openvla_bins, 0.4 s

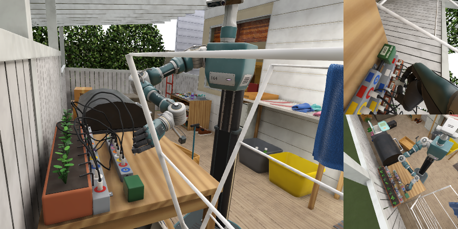R -142 120 735, -90 43 7, 5 25 -97, 1, tips 19 35 106, 18 58 107, 7 45 63, -10 43 56, -22 42 50. Base. Camera 421, 6 -97 -25

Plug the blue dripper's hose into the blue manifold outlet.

127 130 129 128 129 128 1 127 122 132 126 134 131 128 128 128 128 128 128 128 128 128 128 128 128
